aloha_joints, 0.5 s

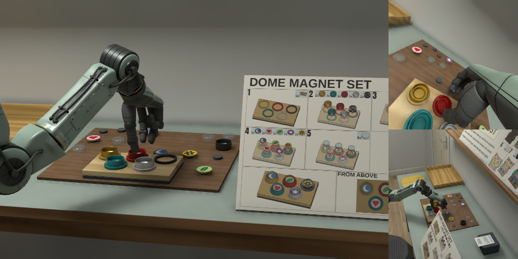R joints 31 7 116 16 -90 -22, 542 -195 74, 0 0 -100, 100 -7 0, 52, tips 19 21 148, 31 91 150, 8 92 149, -13 51 73. Torso joints 632. Base. Camera -882 -771 622, 90 28 -32, 28 -96 -3
[0.547, 0.129, 2.024, 0.280, -1.564, -0.390, 0.45, 0.019, 0.021, 0.148, 0.031, 0.091, 0.150, 0.008, 0.092, 0.149, -0.013, 0.051, 0.073, 0.632, 0.000, 0.000, 0.000]

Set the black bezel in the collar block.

[0.608, 0.390, 1.675, 0.315, -1.497, -0.466, 0.45, 0.020, 0.021, 0.148, 0.031, 0.091, 0.150, 0.008, 0.092, 0.149, -0.013, 0.049, 0.079, 0.632, 0.000, 0.000, 0.000]
